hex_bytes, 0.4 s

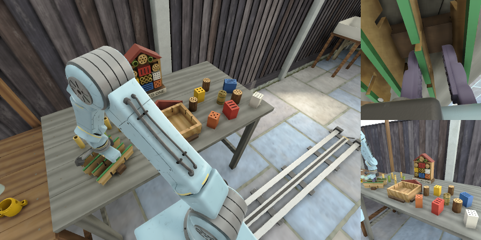R -308 656 379, 0 100 0, 86 0 -52, 23. Base. Camera 717, 0 74 67, 100 0 0

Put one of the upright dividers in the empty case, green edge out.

800800800800800800FFF800800800
